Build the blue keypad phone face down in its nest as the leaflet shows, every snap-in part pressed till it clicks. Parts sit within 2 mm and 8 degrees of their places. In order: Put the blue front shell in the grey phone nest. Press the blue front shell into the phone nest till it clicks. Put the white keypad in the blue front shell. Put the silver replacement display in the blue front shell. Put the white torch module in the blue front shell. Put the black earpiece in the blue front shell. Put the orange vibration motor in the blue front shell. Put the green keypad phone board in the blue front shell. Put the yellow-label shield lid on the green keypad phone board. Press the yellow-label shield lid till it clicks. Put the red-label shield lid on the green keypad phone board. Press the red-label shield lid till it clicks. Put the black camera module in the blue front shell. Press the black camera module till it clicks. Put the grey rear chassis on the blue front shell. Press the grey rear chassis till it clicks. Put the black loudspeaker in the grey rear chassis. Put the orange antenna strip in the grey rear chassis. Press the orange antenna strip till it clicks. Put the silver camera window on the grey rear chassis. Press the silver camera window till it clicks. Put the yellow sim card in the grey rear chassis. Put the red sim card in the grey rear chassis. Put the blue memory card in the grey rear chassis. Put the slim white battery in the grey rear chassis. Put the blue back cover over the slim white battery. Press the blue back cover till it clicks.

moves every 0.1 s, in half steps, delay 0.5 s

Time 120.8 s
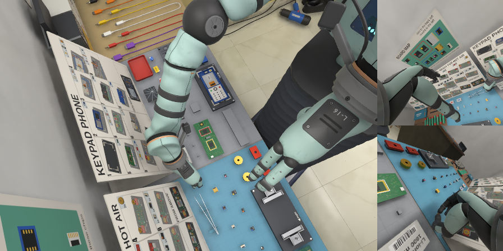C570 R495695282500600500563500423000t515529590i515547591m506536561e503602346 L525584273500600500572500570080t513510603i518411604m503410605e610541256

R506496529
R506496532
R506496535
R506498535
R507498536
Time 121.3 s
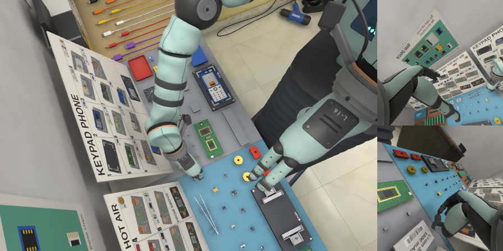C570 R496692288500600500563500423000t515529590i515547591m506536561e499597351 L525584273500600500572500570080t513510603i518411604m503410605e610541256

R507496536
R506496535
R506496535
R506498538
R506498538
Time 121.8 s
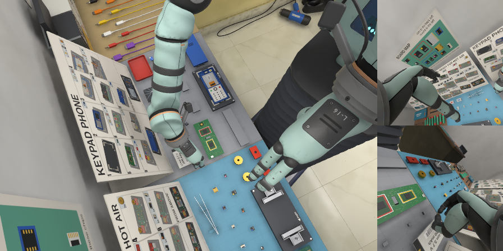C570 R497692296500600500563500423000t515529590i515547591m506536561e496594358 L525584273500600500572500570080t513510603i518411604m503410605e610541256

R506496535
R506496535
R507496536
R507498536
R506498535
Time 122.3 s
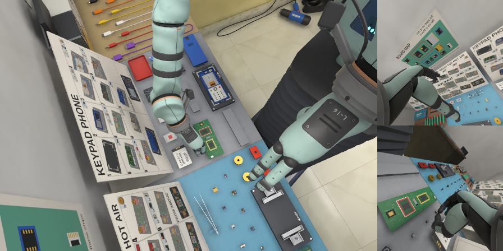C570 R498692307500600500563500423000t515529590i515547591m506536561e493591366 L525584273500600500572500570080t513510603i518411604m503410605e610541256

R506496535
R506496535
R506496535
R506496535
R506498535
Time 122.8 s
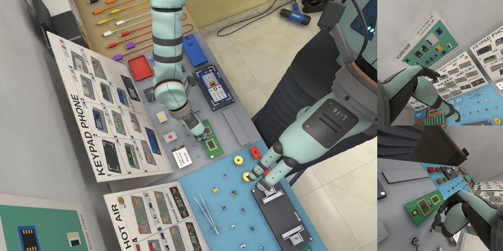C570 R499692317500600500563500423000t515529590i515547591m506536561e491589374 L525584274500600500572500570080t513510603i518411604m503410605e610541256

R507498536
R507496536
R506496535
R506498535
R506498535
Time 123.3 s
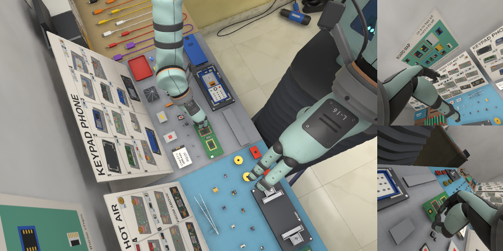C570 R500692327500600500563500423000t515529590i515547591m506536561e491587382 L525584274500600500572500570080t513510603i518411604m503410605e610541256

R506496535
R506496535
R506496535
R506498535
R507498536
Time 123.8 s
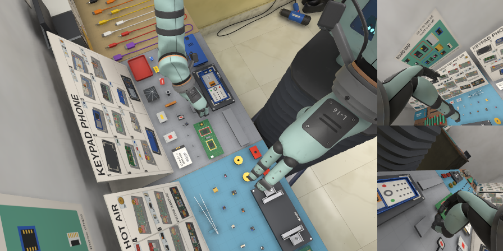C570 R501692336500600500563500423000t515529590i515547591m506536561e491586390 L525584274500600500572500570080t513510603i518411604m503410605e610541256

R507496536
R506496535
R506498535
R506498535
R506496535
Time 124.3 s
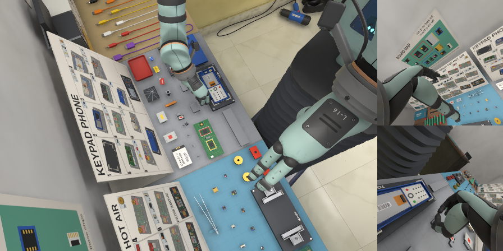C570 R502692346500600500563500423000t515529590i515547591m506536561e492585398 L525584274500600500572500570080t513510603i518411604m503410605e610541256

R506496532e509502535
R505496521e507504522
Re502500507
hold
hold
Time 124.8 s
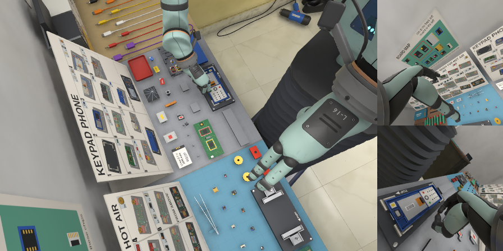C570 R503692356500600500563500423000t515529590i515547591m506536561e493584406 L525584274500600500572500570080t513510603i518411604m503410605e610541256

R503498511
R505498524
R506498527
R504498525
R505498524
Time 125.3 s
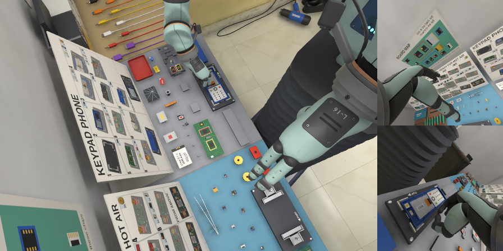C570 R504692361500600500563500423000t515529590i515547591m506536561e495584410 L525584274500600500572500570080t513510603i518411604m503410605e610541256

R507500522
R507502520
R504504517
R502506513
R502506507
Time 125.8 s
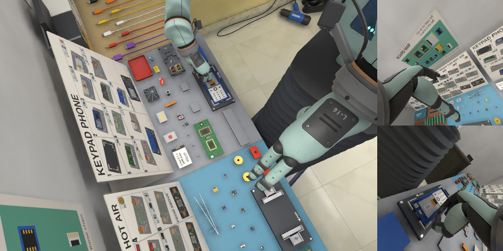C570 R504693366500600500563500423000t515529590i515547591m506536561e496584414 L525584274500600500572500570080t513510603i518411604m503410605e610541256

R503502503
R503500500
hold
hold
R501498499
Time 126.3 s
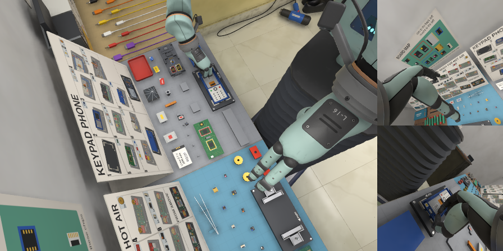C570 R505694371501600500563500423000t515529590i515547591m506536561e497585417 L525584273500600500572500570080t513510603i518411604m503410605e610541256

R501500499
R501502499
R503502500t500501500
Rt500501500i500499500
Rt500499500i500501500
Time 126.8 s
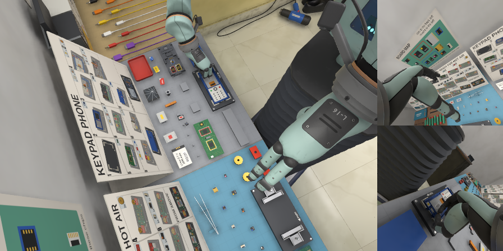C570 R505695372500600500563500423000t515529590i515547591m506536561e497585417 L525584273500600500572500570080t513510603i518411604m503410605e610541256

Rt500498500i500502500
Rt500497500i500503500
Ri499504500m500500501
hold
hold
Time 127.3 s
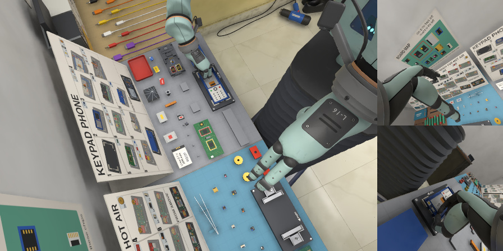C570 R505696371500600500563500423000t515529591i515547592m506536561e497586417 L525584274500600500572500570080t513510603i518411604m503410605e610541256

R501496499i500501500
R500490497
R498484496
R497482494
R495484493
hold
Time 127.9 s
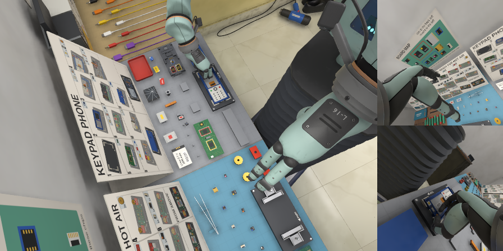C570 R505696371500600500563500423004t514527590i515552592m506536562e497586417 L525584274500600500572500570080t513510603i518411604m503410605e610541256

R500494500
hold
R503496500
hold
R503486500e505494510
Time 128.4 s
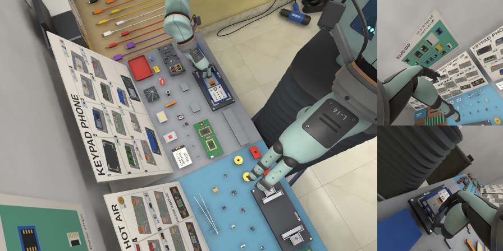C570 R503693370500600500563500423005t514526591i515552592m506536562e497584416 L525584274500600500572500570080t513510603i518411604m503410605e610541256

R503478500e508490515
R503484500
hold
R503496500
hold
Ri500501500
